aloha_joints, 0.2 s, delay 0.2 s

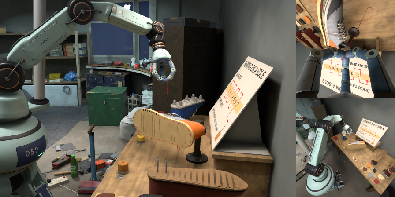R joints -47 38 65 -37 77 2, 500 353 304, 34 -37 -87, 59 80 -11, 0, tips 0 -8 134, 5 3 134, -6 3 134. Torso joints 278. Base. Camera 875 -725 505, -38 89 -23, 92 39 0
[-0.822, 0.668, 1.143, -0.640, 1.336, 0.038, 0.00, 0.000, -0.008, 0.134, 0.005, 0.003, 0.134, -0.006, 0.003, 0.134, 0.278, 0.000, 0.000, 0.000]

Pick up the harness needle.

[-0.688, 0.665, 1.087, -0.446, 1.250, 0.394, 0.00, 0.000, 0.000, 0.128, -0.006, -0.003, 0.125, 0.006, -0.003, 0.125, 0.278, 0.000, 0.000, 0.000]
